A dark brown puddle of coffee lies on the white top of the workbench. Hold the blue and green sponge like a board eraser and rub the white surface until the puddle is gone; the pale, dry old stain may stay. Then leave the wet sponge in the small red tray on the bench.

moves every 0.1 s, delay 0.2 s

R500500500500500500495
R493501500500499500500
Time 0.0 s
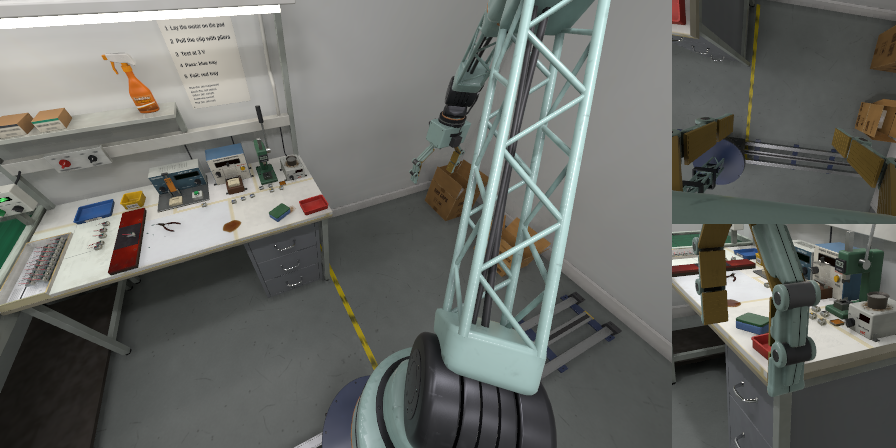C547 R609660464500600500592500538176e584496380

R482504501500497500491
R468507502500496500500
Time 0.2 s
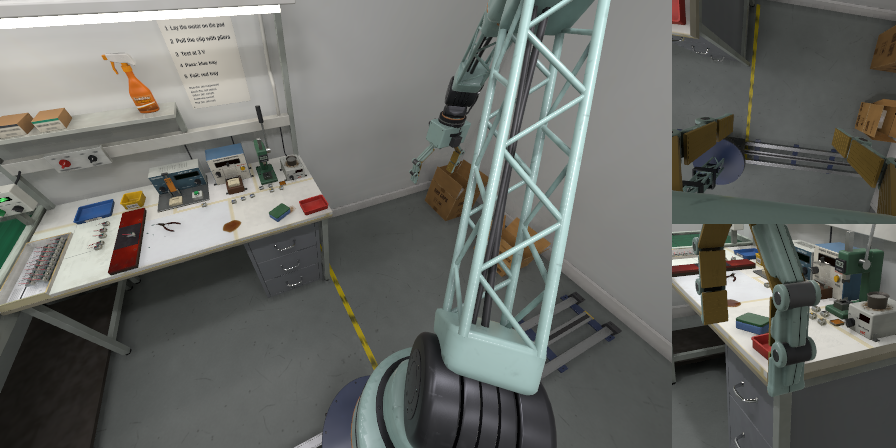C547 R609660464500600500592500538176e584496380

R458508502500496500495
R452509502500496500500
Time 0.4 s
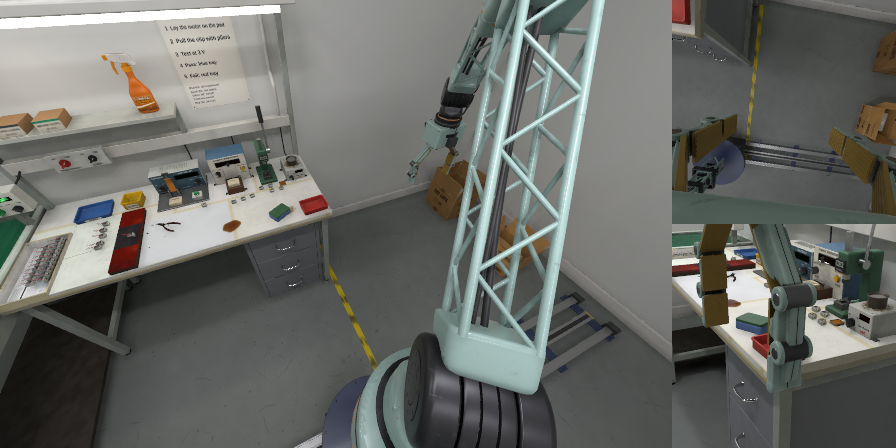C547 R604661464500600500591500541167e582495381

R449510502500496500496
R448511503500496500500
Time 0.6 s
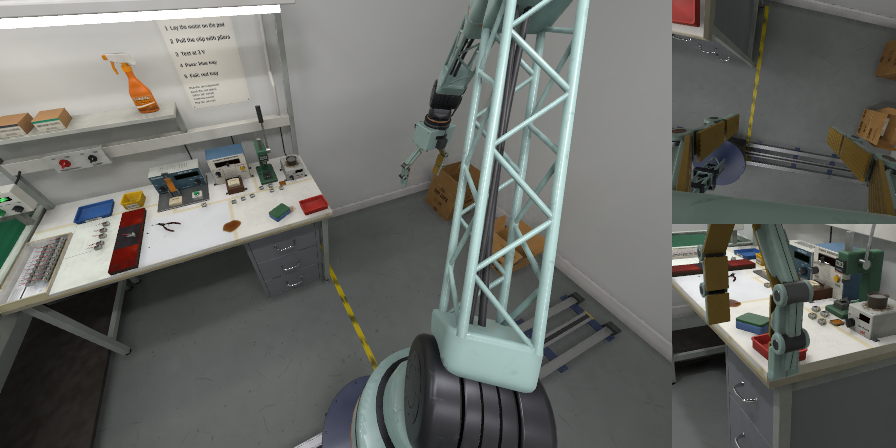C547 R595663465500600500590500544162e577496382

R447511502500496501495
R447511502500496501500
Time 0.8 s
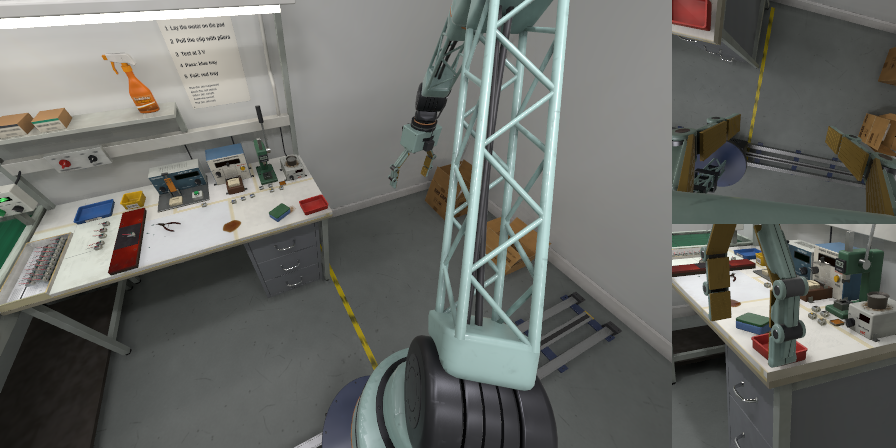C547 R583665466501600500589499546158e571496384

R448511503500496501495
R447511503500496501500
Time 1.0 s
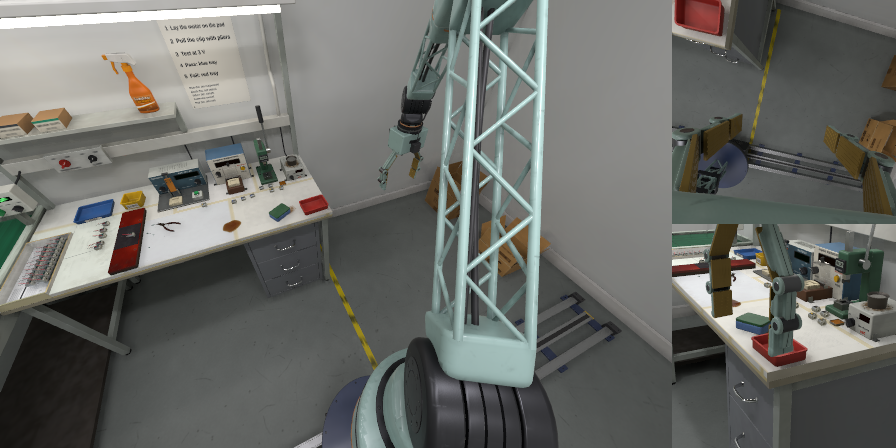C547 R572667466501600500587499549153e564496385

R447511502500496501496
R447510502500496502500
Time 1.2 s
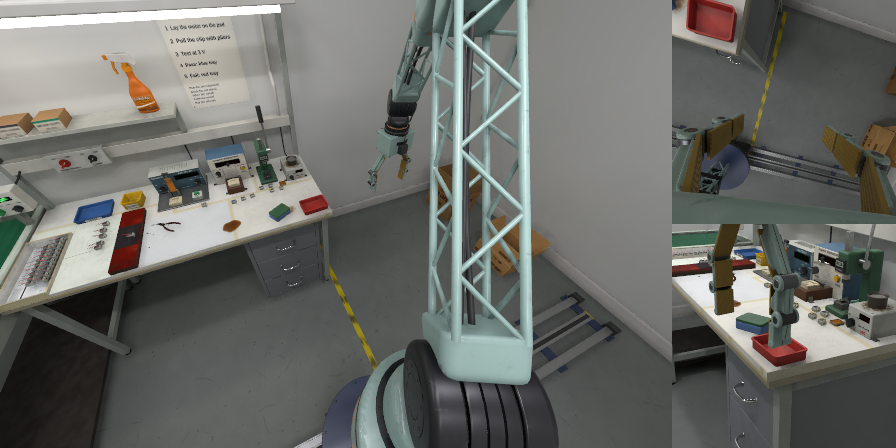C547 R560670467501600500586499552148e557498387

R447510503501496502495
R448511503501496502500
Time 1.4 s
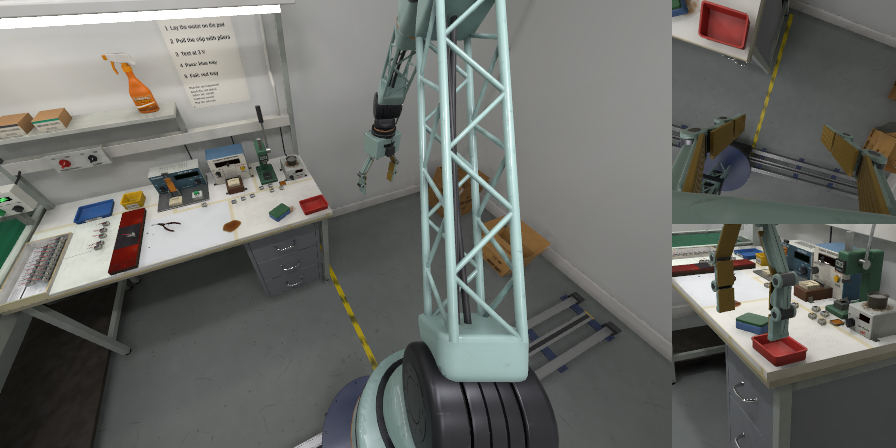C547 R549672467502600499584499554143e550499389

R447511502500496501496
R447511503500496501500
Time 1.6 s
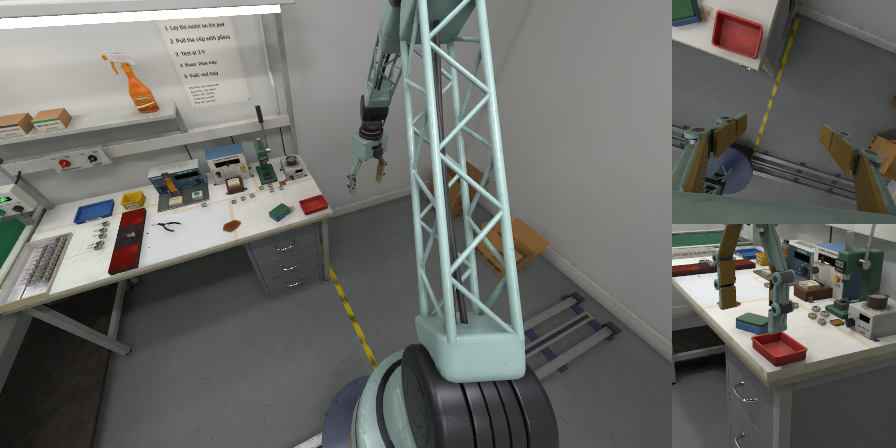C547 R538674468501600500583499557138e543501390

R447511503500496501495
R448511503501496502500
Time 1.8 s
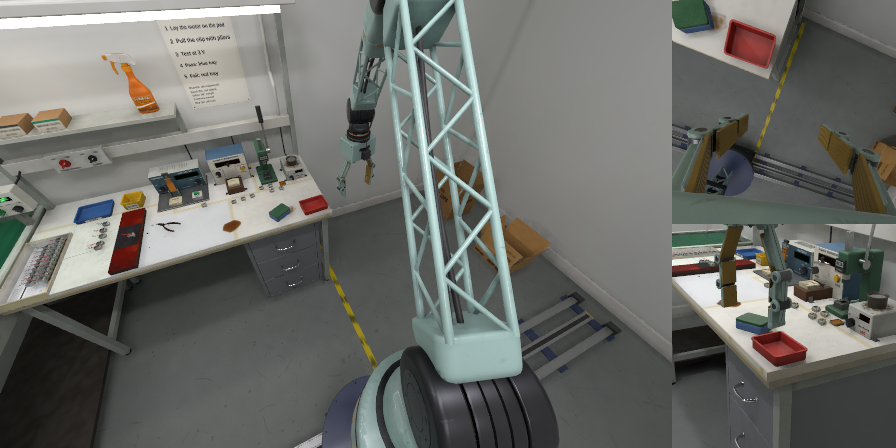C547 R526677468502600499581499559134e536503391

R447512502501496502496
R447510502501496502500
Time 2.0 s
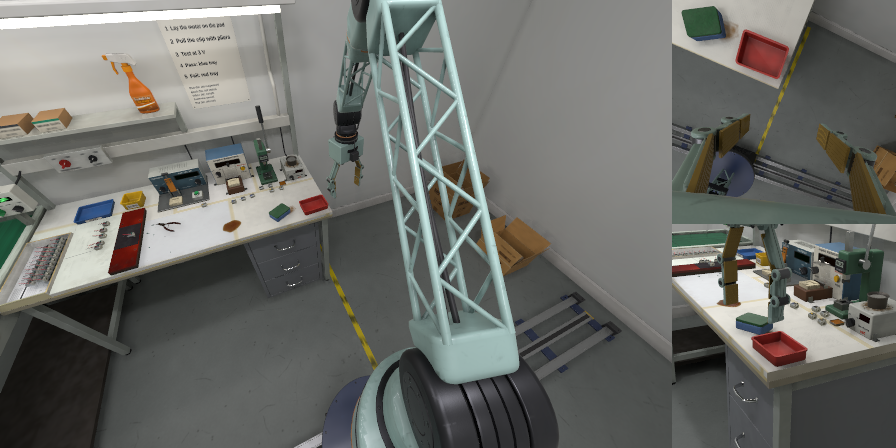C547 R515679469502600499579499561129e528506392

R447510503500496501495
R447511503500496501500
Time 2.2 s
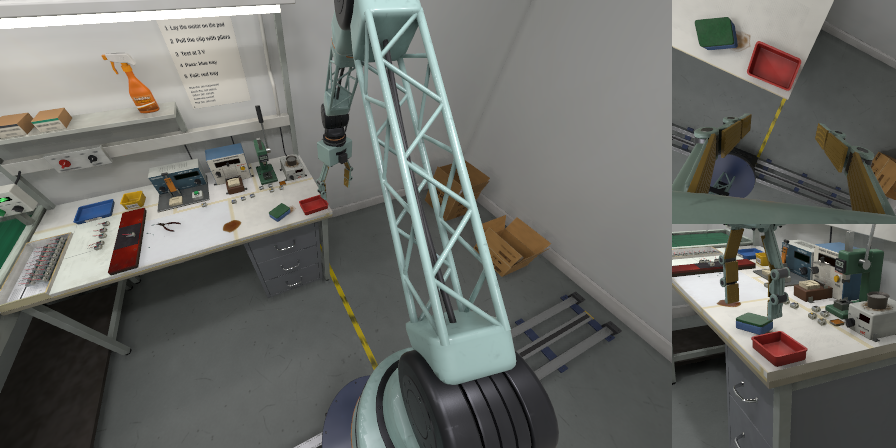C547 R503681470501600500577499564125e521508393

R447511503501496502500
R448511502501496502500
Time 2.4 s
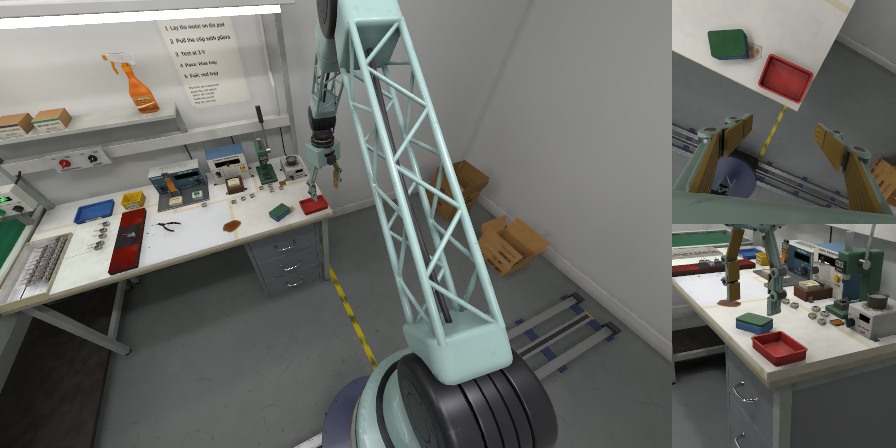C547 R492684470502600499575499566120e514512393

R448511503501496501500
R447511502501496501500
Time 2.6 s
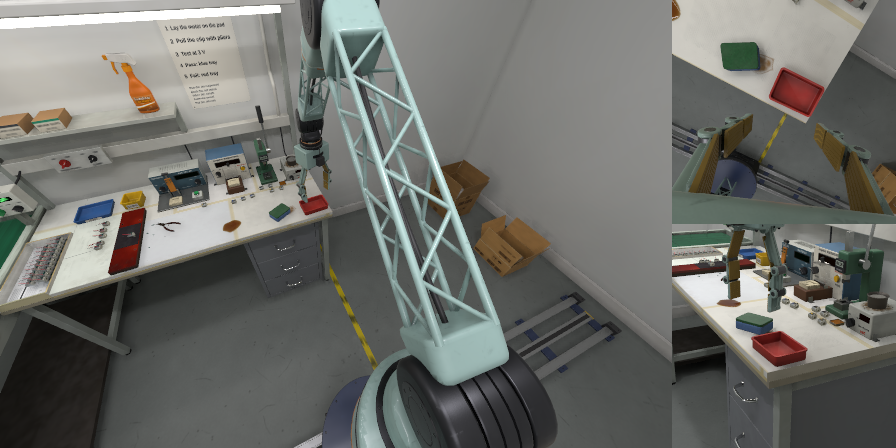C547 R480686471501600499573500568120e507516394

R447511502501496502500
R448512502501496502500
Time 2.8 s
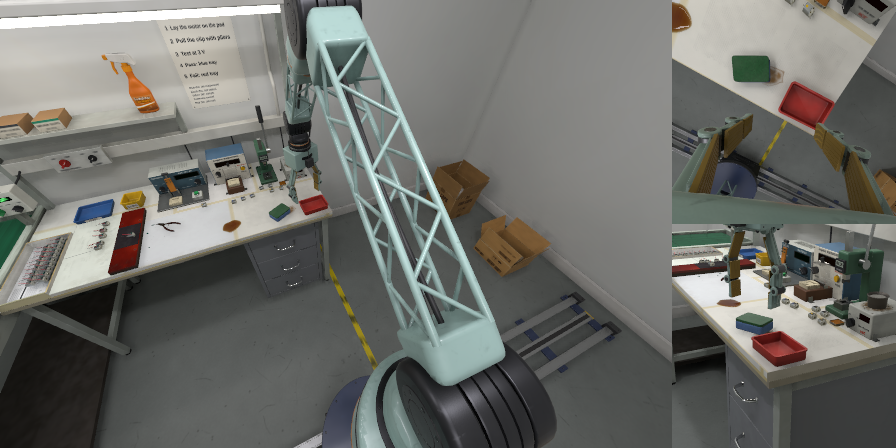C547 R469688472502600499571499570120e500520394

R448513503501496502500
R450514503501496501500
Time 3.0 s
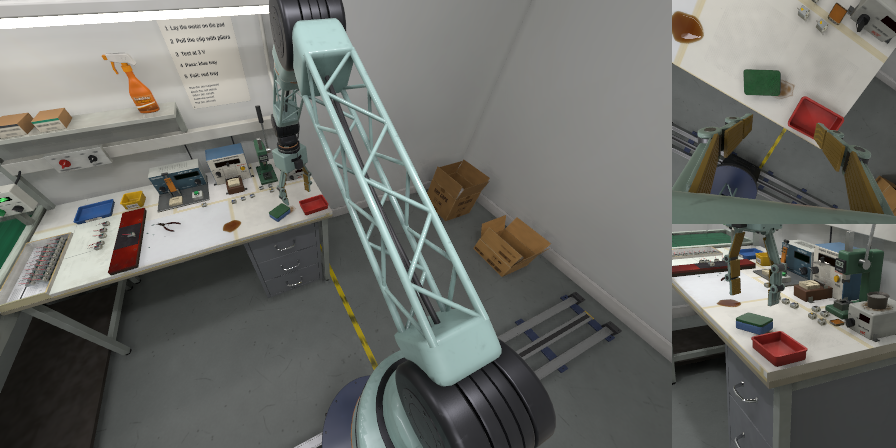C547 R457691472501600499569500572120e493524394

R455516503501496501500
R466519502501496502500
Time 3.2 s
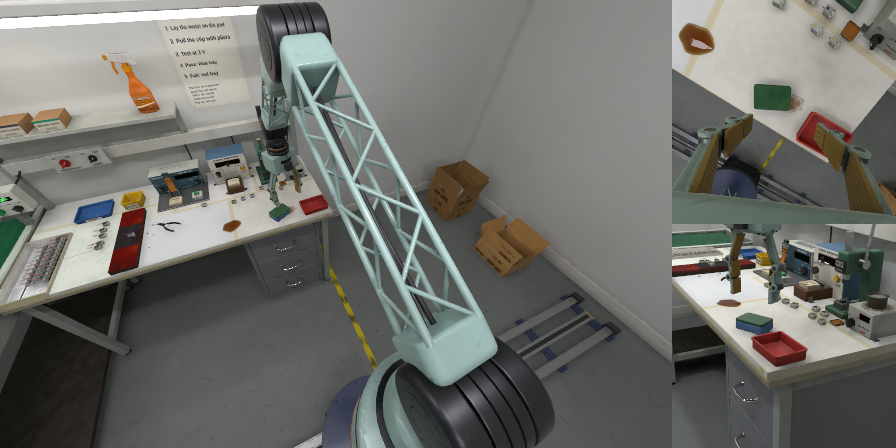C547 R446694473501600499567500574120e486530394

R479523501501496502500
R490521501501497502500
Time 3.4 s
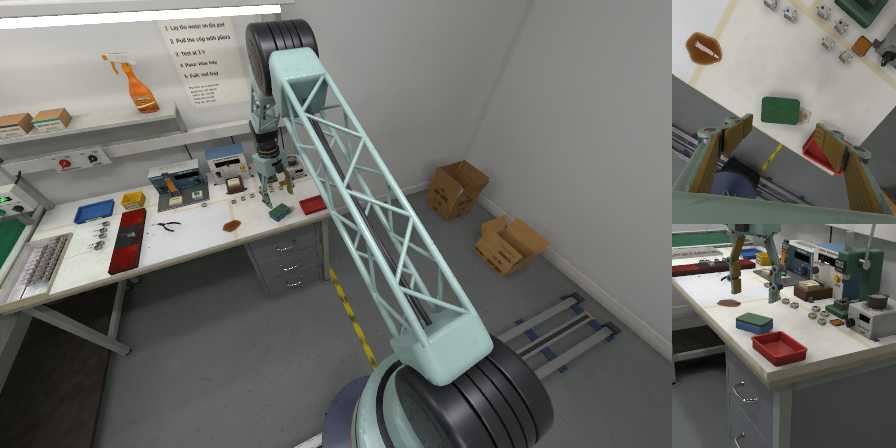C547 R437697473502600499565499576120e480536394

R497517501
R500510500
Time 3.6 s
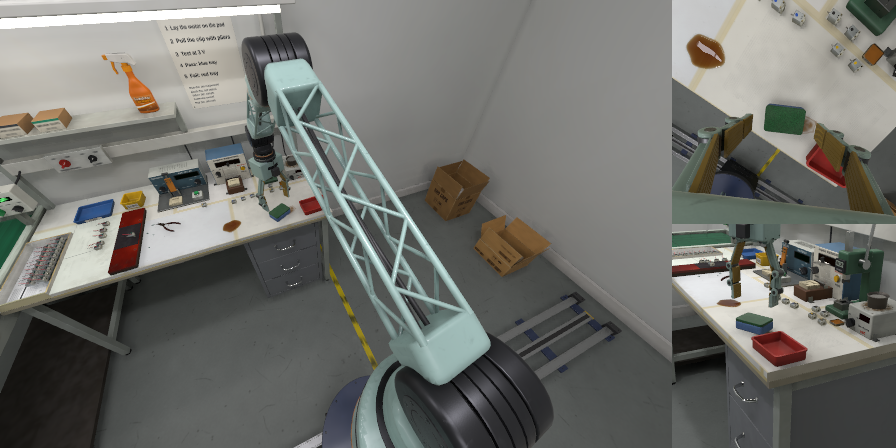C547 R433702473502600499562500578120e476541394

R501504500
hold
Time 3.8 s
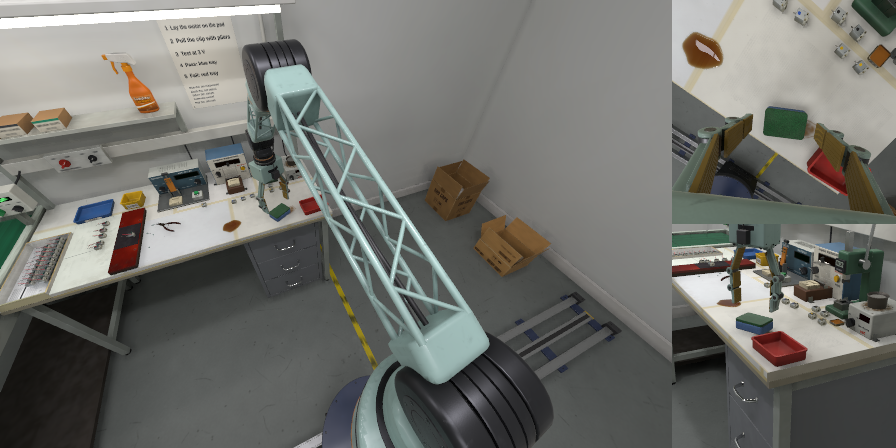C547 R433705474501600500562500579120e475544395

hold
R503508500500500500494
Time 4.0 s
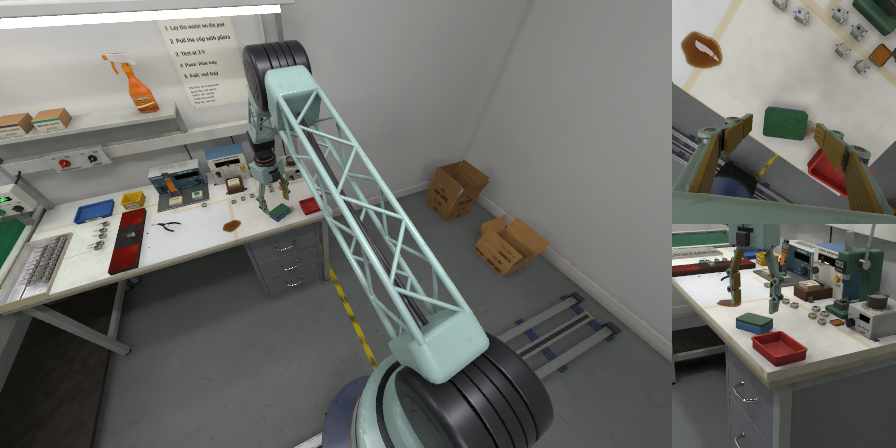C547 R433706474500600500562500578120e476544395

R505517499500500500488
R504524500
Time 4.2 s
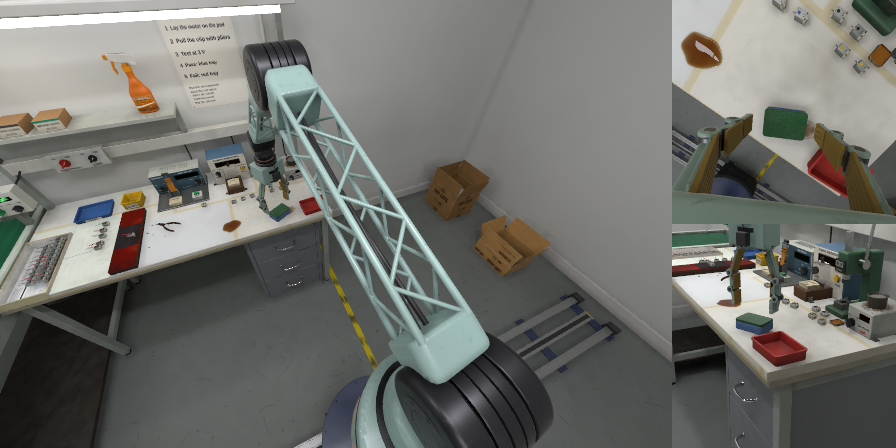C547 R433706474500600500562500578120e476544395

R502523500
R501518500
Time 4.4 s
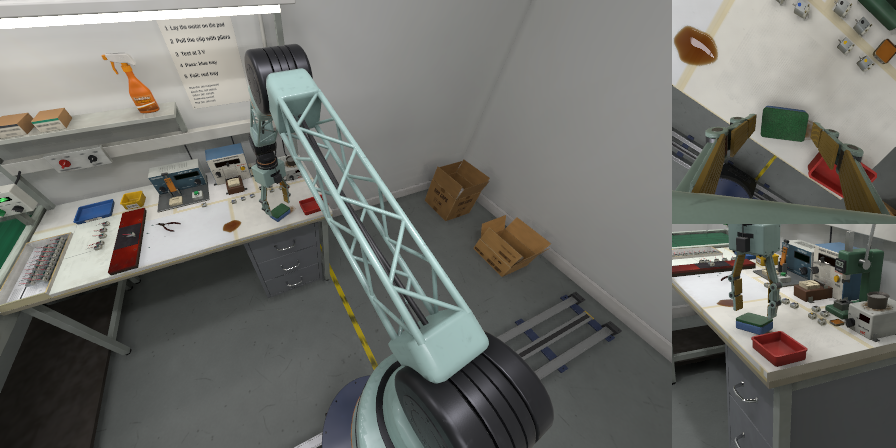C547 R434711473500600500562500578108e476546396

R501512500
R500505500
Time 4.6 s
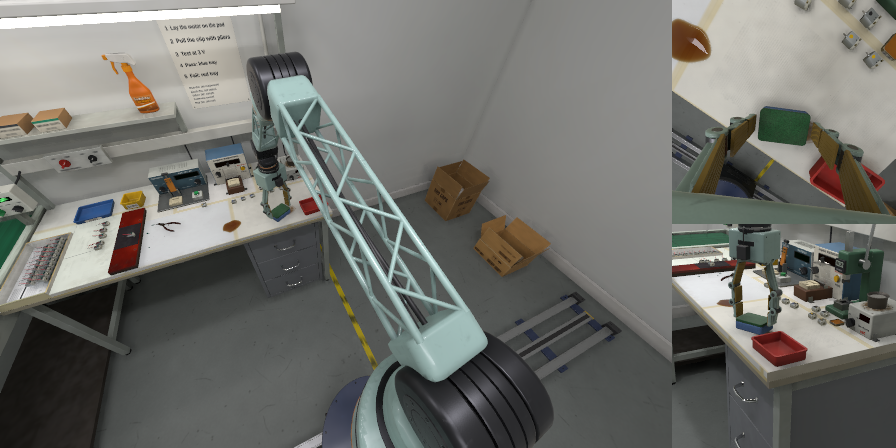C547 R434716473500600500562500578108e475550397

hold
hold
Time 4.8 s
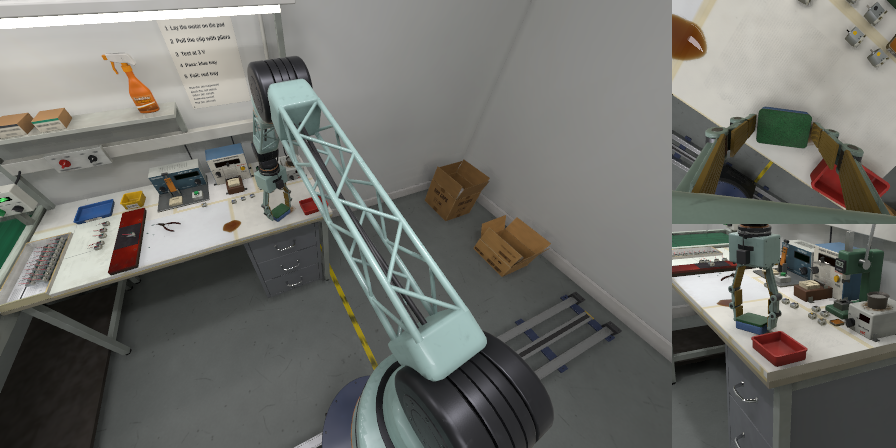C547 R435718474500600500562500578108e475552398

R500500500500500500471
hold
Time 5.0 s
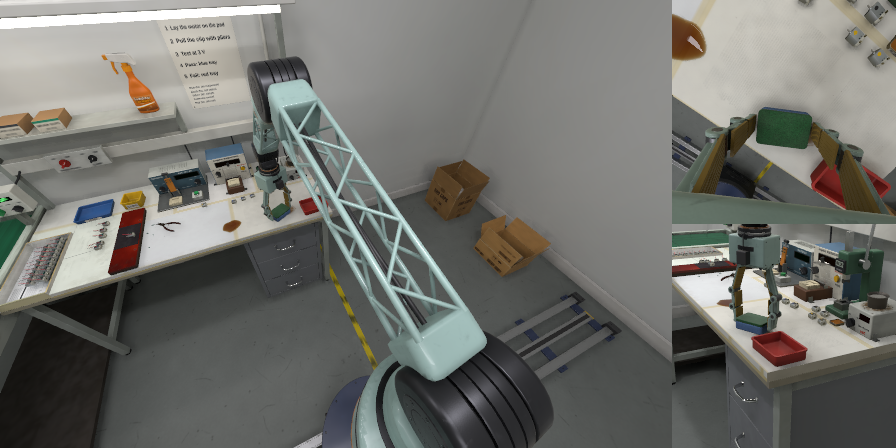C547 R434718473500600500562500578108e475552398

hold
hold
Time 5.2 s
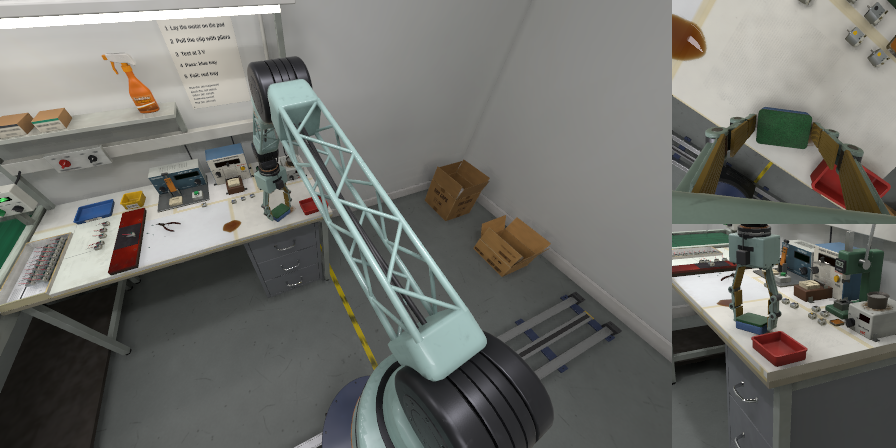C547 R434718473500600500562500578108e475552398

hold
hold
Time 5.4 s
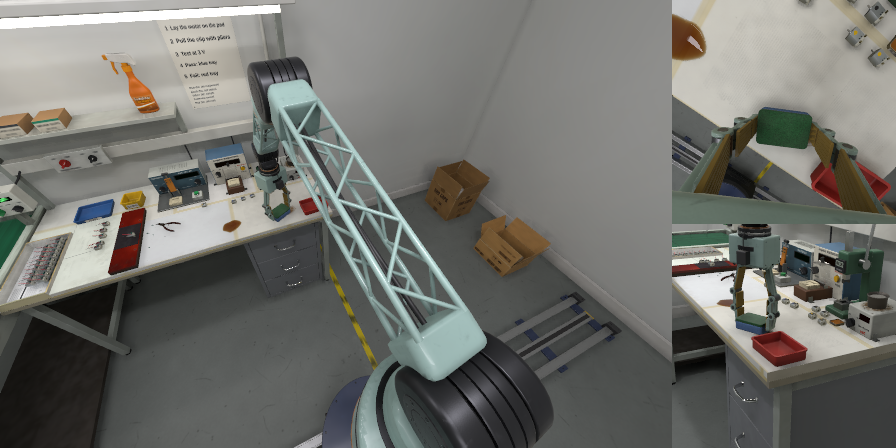C547 R434718473500600500562500578091e475552398

hold
hold
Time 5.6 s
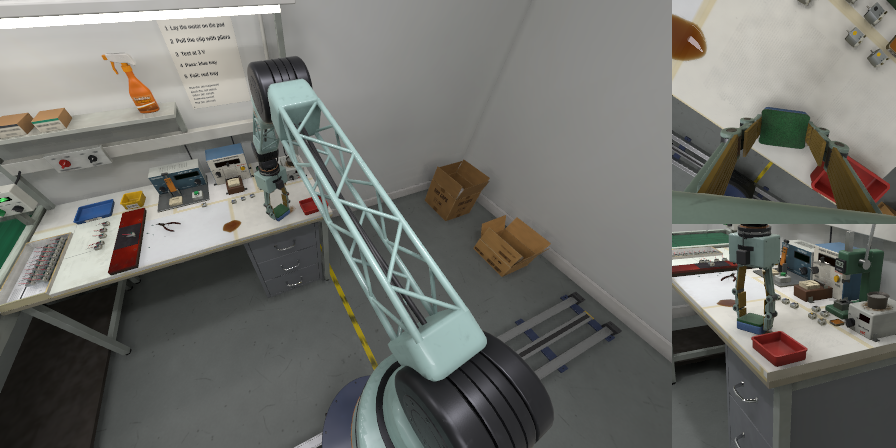C547 R434718474500600500562500578081e475552398

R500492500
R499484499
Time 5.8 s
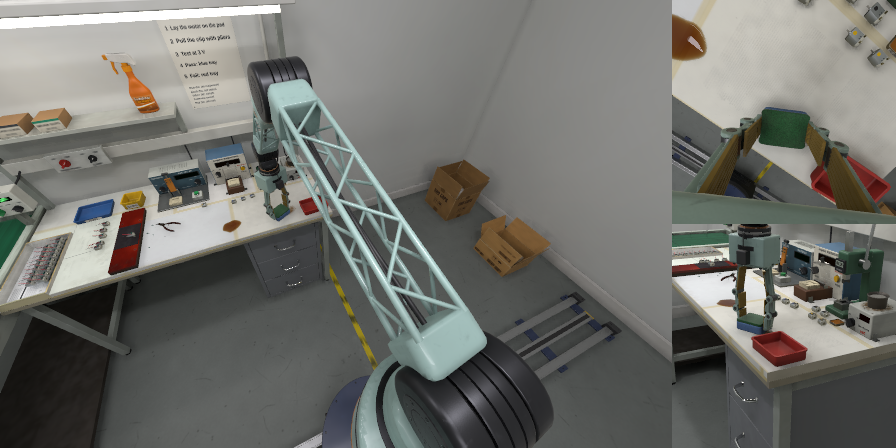C547 R434718473500600500562500578081e475552398

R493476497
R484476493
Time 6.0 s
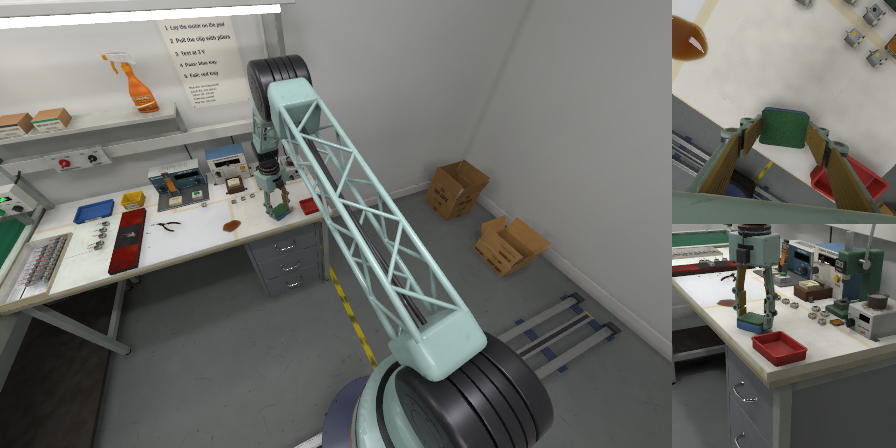C547 R435716473500600500562500578080e475551398

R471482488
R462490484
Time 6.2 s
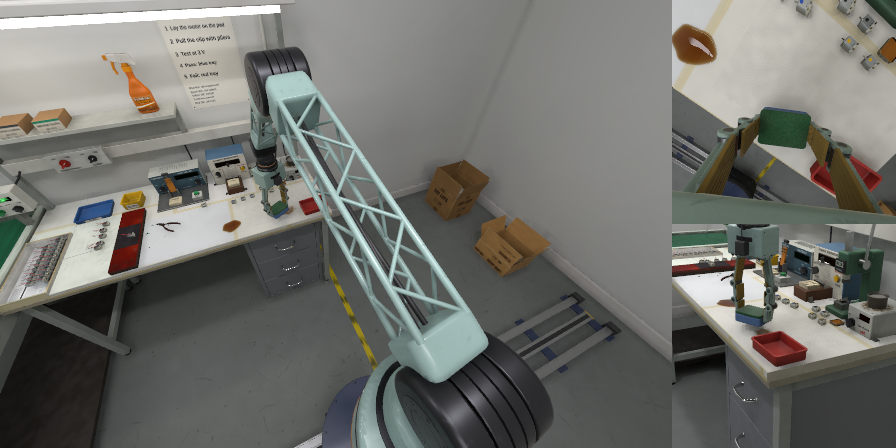C547 R432710472500600500562500578088e475547396

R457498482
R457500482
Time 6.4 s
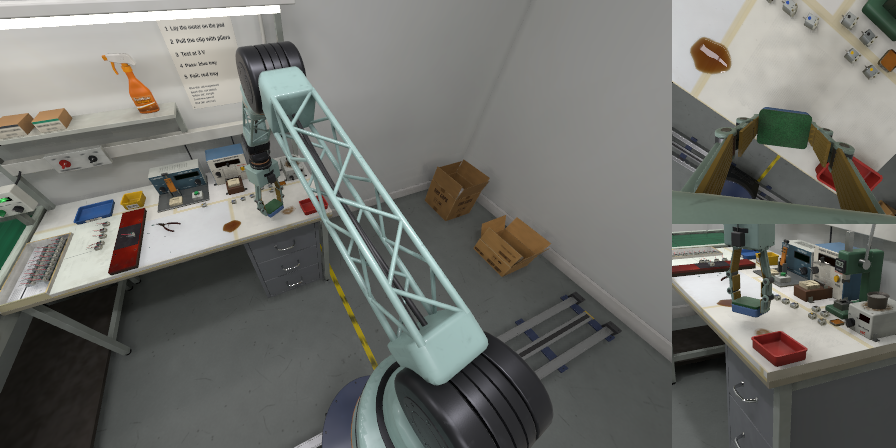C547 R425707470500600500562500578092e472544394

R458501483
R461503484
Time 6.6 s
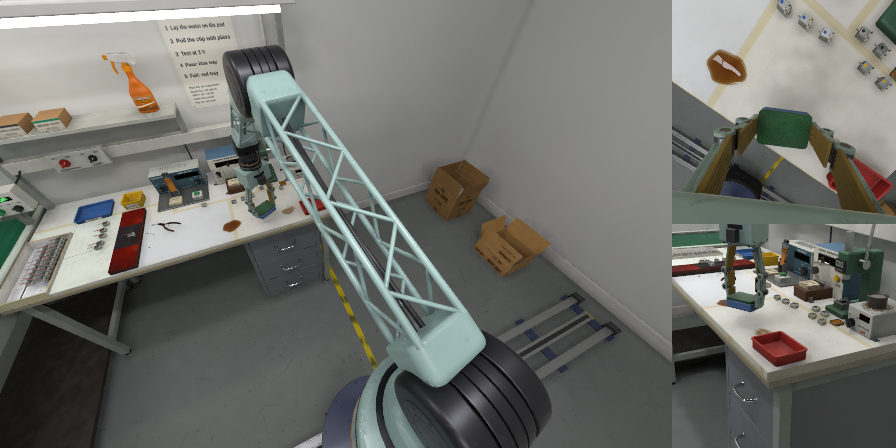C547 R416706466501600500562500578094e467545391

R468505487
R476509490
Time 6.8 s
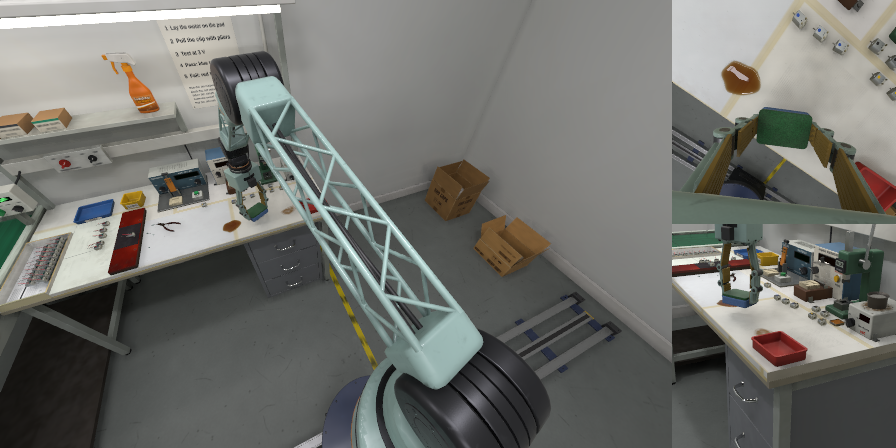C547 R407707462501600500562499578094e461547388

R487513494
R495513498
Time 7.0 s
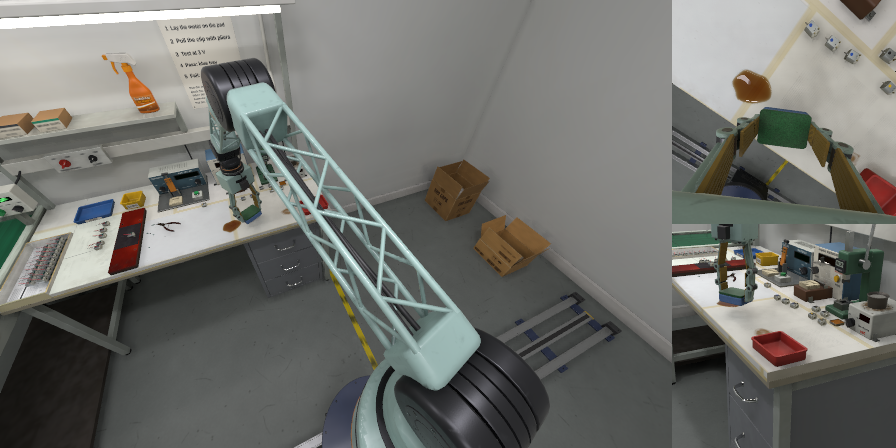C547 R401708460501600500562499578084e457550386

R500508500
hold
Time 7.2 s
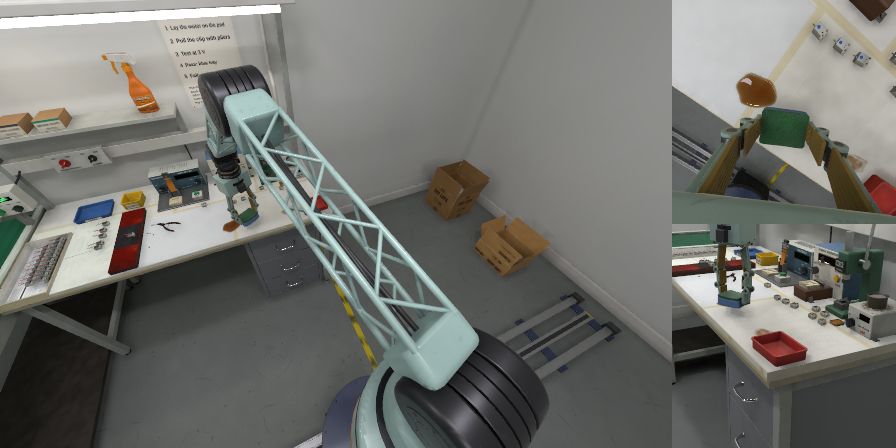C547 R399711458501600500562499578080e454553385

R501500500
hold
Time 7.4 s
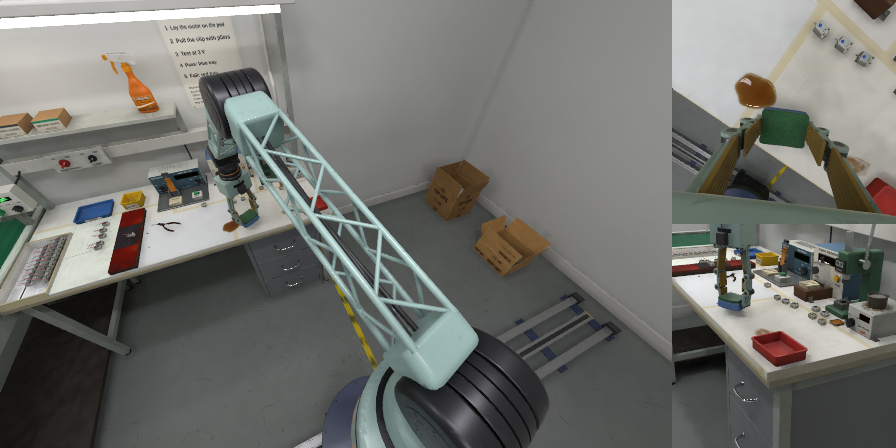C547 R399712458501600500562500578080e454554385

R500501500
R500507500
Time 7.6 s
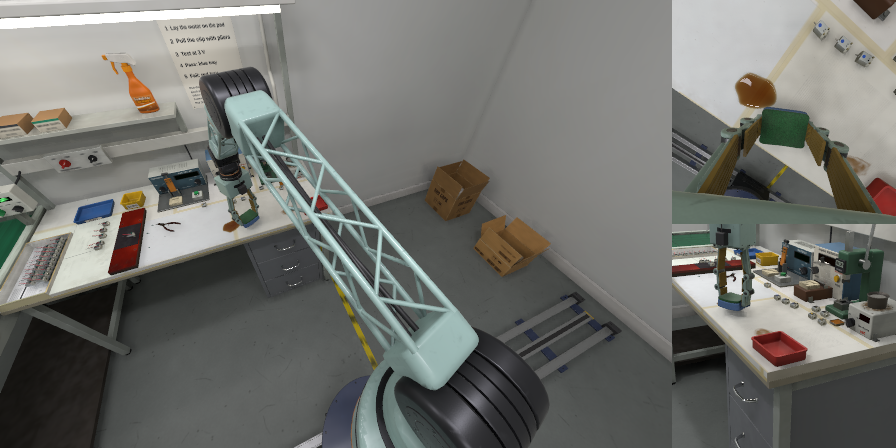C547 R399712459500600500562500578080e454554385

R500514500
R500516500
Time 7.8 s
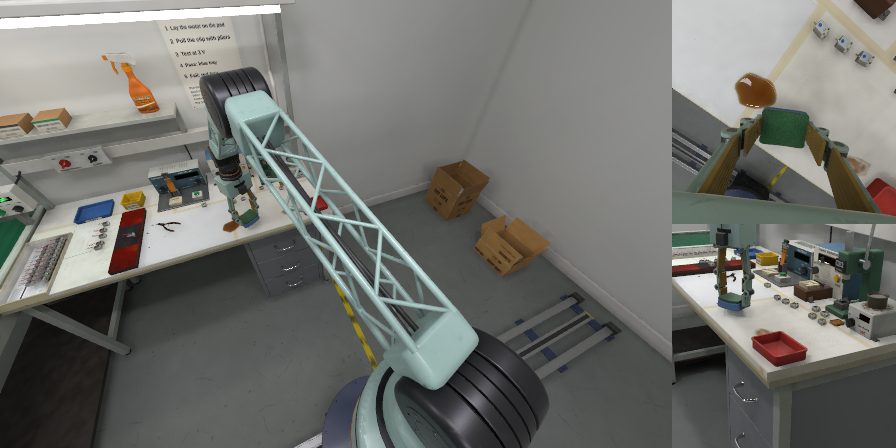C547 R399713459500600500562500578080e454554386

R499512500
R492505497
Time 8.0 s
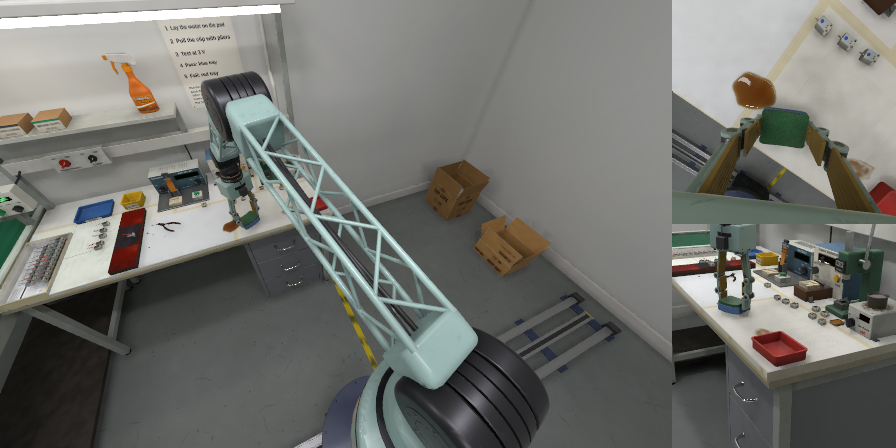C547 R399716458500600500562500578080e454556386

R485503494
R478502491
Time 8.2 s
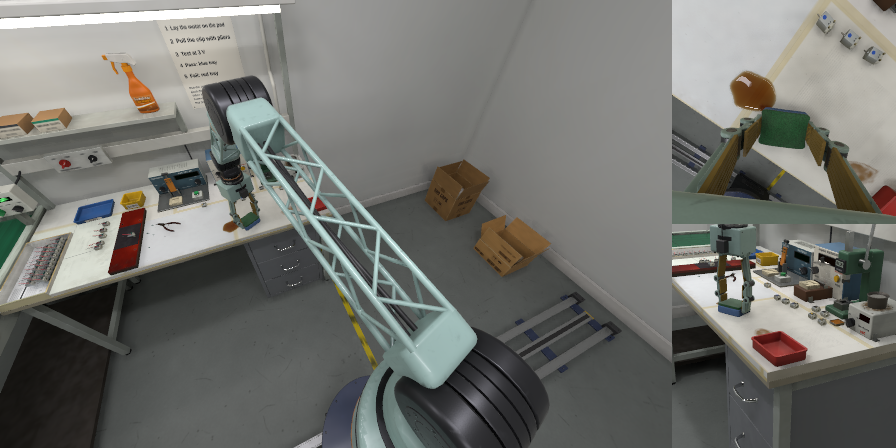C547 R398718459500600500562500578081e453558387

R475502489
R473502488
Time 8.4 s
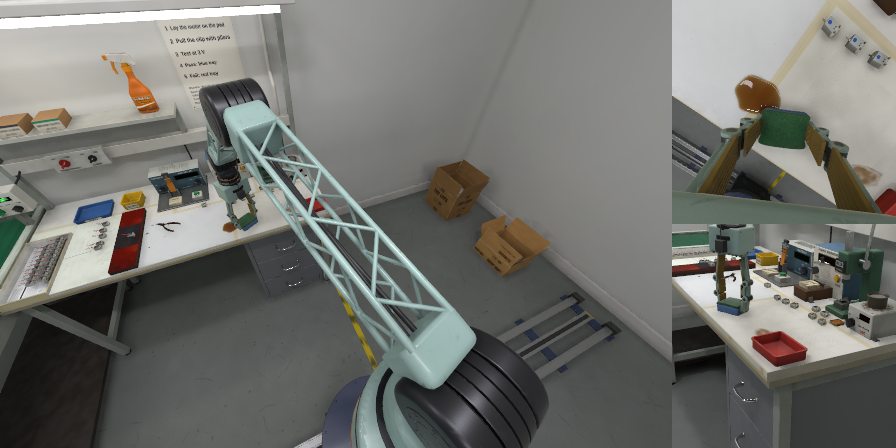C547 R395718457500600500562500578081e452559386

R473501488
R473501488
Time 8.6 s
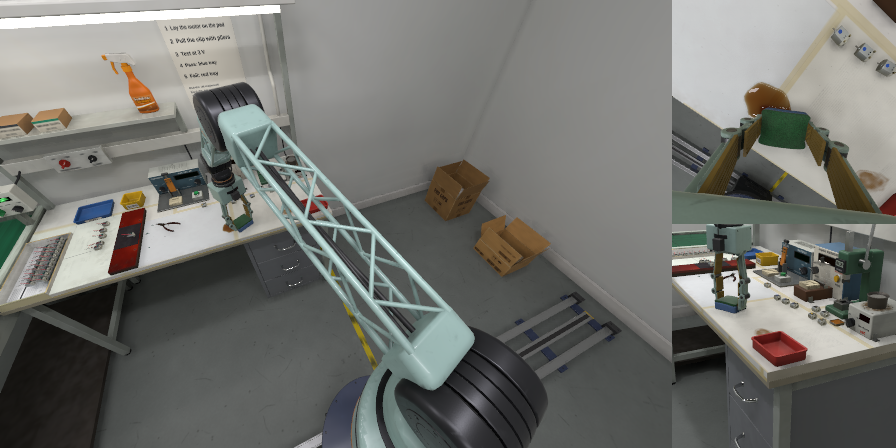C547 R389718455501600500562500578081e449560384

R473501488
R473502488
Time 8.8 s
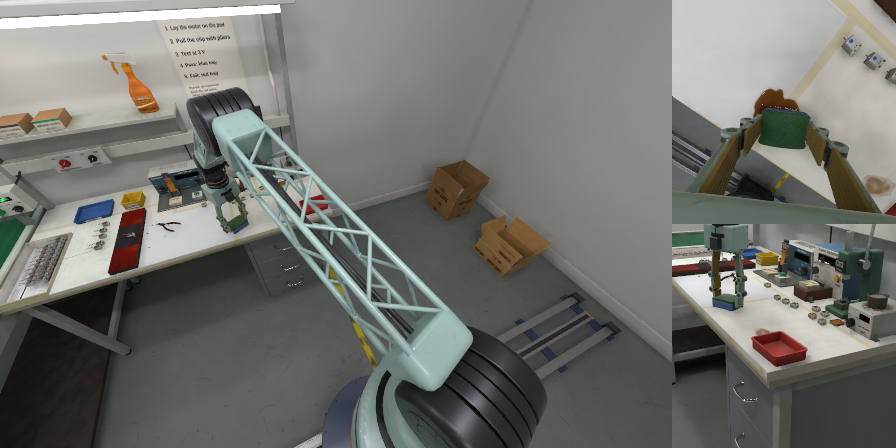C547 R384718452501600500562500578080e446562382

R473502489
R473502489
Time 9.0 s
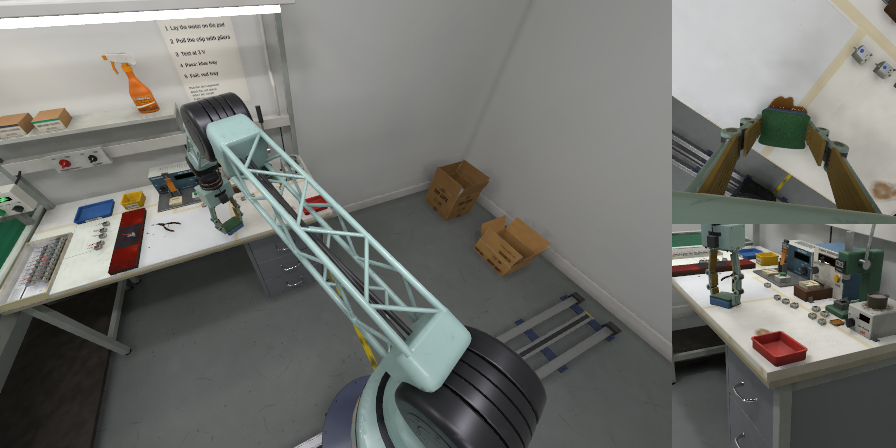C547 R378718450501600500562500578080e443564380

R474501492
R477501502
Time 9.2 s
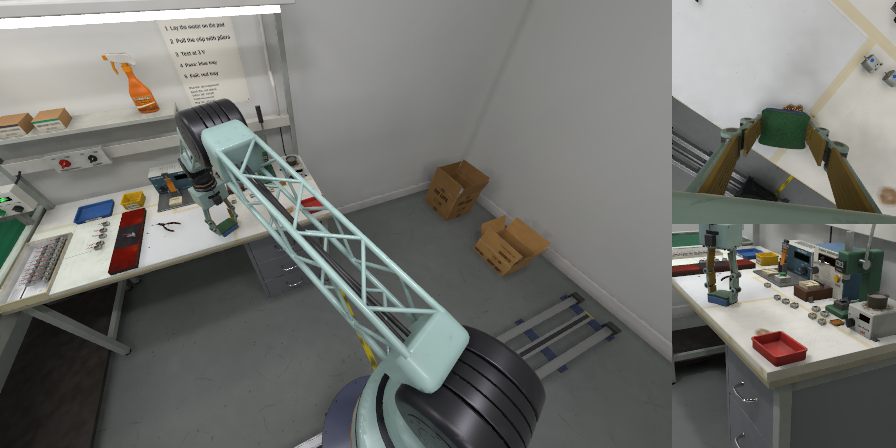C547 R373718448501600500562500578080e440567378

R484502513
R498502519
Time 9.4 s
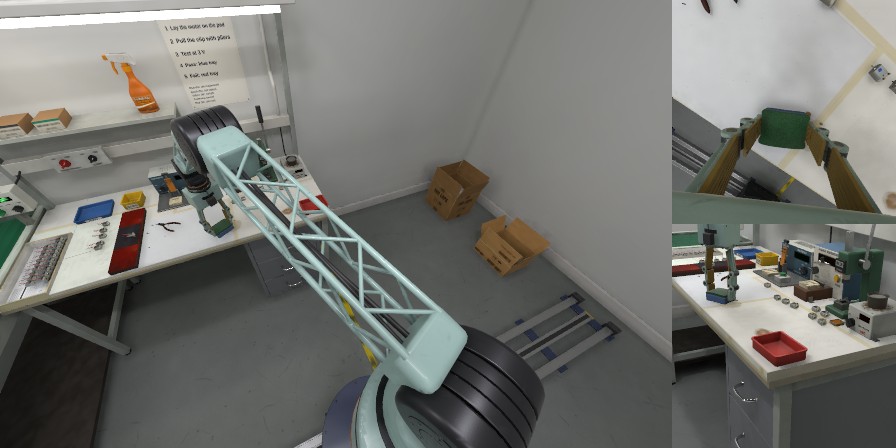C547 R367718447501600500562500578080e437569376

R512502518
R522501516
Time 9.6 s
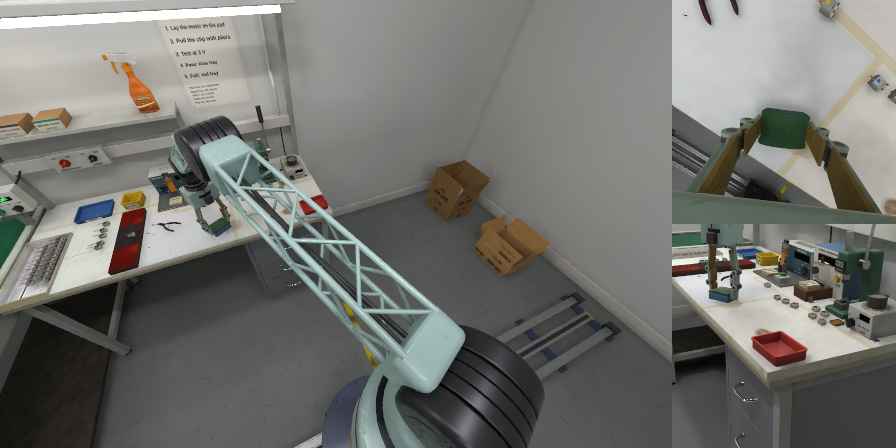C547 R365718450501600500562500578080e436575376

R525501513
R527501511
